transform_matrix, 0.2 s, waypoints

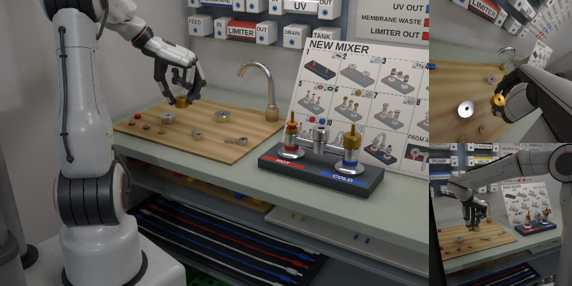R 514 309 108, 5 -3 -100, 83 -56 5, 30, tips 22 39 176, 35 90 178, 8 90 178, -14 60 80, -31 59 73. Base. Camera -274 -738 587, 59 68 -43, 74 -67 -4
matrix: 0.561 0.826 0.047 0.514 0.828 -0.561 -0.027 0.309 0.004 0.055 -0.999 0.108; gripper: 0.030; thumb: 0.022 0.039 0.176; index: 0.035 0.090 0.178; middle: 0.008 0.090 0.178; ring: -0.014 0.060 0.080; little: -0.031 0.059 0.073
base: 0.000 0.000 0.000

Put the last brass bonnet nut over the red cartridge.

matrix: 0.532 0.845 0.048 0.516 0.847 -0.531 -0.027 0.297 0.003 0.055 -0.999 0.159; gripper: 0.015; thumb: 0.024 0.070 0.167; index: 0.032 0.073 0.173; middle: 0.008 0.078 0.173; ring: -0.015 0.062 0.079; little: -0.030 0.059 0.073
